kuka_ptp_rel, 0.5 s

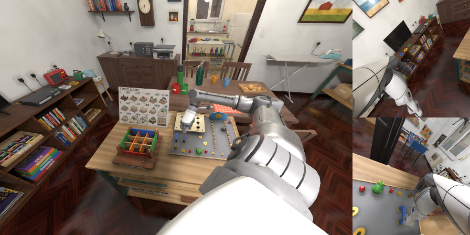R joints 14 75 -21 102 113 -81 -88, 449 -461 126, 1 1 -100, -23 97 1, 19, tips 16 26 122, 18 75 123, 7 47 80, -11 44 71. L joints 119 129 -87 132 -86 84 -137, 353 418 492, -1 0 -100, -97 -26 1, 104, tips 9 10 133, 25 -112 135, 6 -113 135, -11 -113 131. Torso joints 793. Base. Head -42 42. Camera 115 -56 719, 55 -50 -67, -67 -74 0

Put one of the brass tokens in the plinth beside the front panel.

R: PTP_REL {A1 1.72, A2 0.20, A3 -6.14, A4 -0.82, A5 -5.37, A6 -15.37, A7 -28.74}
R: GRIP(18.9)
L: PTP_REL {A1 0.00, A2 0.04, A3 0.00, A4 0.05, A5 -0.01, A6 -0.01, A7 0.01}
